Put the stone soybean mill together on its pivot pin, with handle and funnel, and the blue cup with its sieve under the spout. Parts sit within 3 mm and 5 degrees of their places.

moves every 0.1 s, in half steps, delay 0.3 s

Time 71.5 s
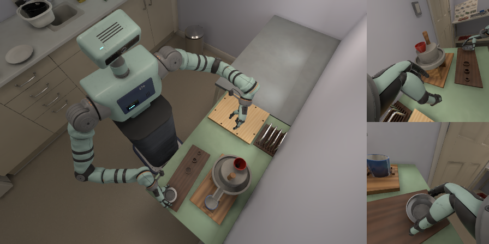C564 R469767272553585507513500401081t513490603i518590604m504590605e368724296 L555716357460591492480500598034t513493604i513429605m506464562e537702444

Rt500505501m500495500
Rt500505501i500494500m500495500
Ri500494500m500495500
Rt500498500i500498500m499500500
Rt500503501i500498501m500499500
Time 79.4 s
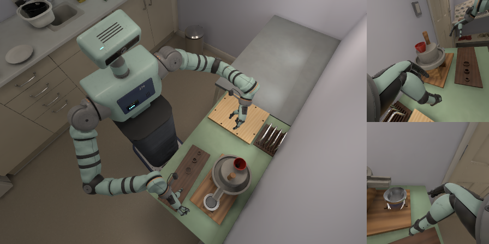C564 R489734264549586514528499404081t513490603i518587605m503590605e387711280 L555716357460591492480500598034t513493604i513429605m506464562e537702444

hold
hold
hold
hold
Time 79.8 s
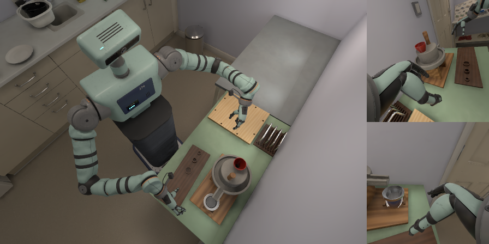C564 R486734264548587514529500404081t513490603i518587605m503590605e385710280 L555716357460591492480500598034t513493604i513429605m506464562e537702444

hold
hold
hold
hold
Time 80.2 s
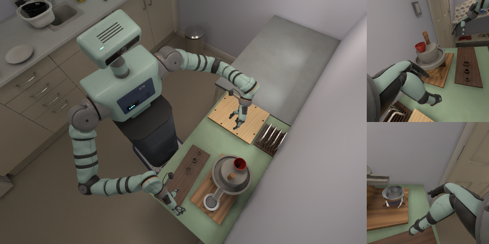C564 R486734264548587515529500404081t513490603i518587605m503590605e385710280 L555716357460591492480500598034t513493604i513429605m506464562e537702444

hold
hold
hold
hold
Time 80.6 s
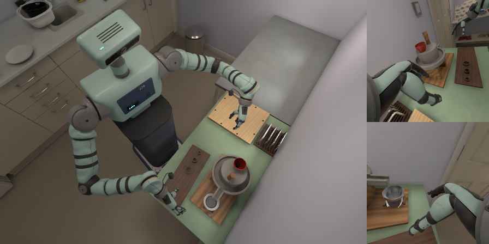C564 R486734264548587515529500404081t513490603i518587605m503590605e385710280 L555716357460591492480500598034t513493604i513429605m506464562e537702444

done
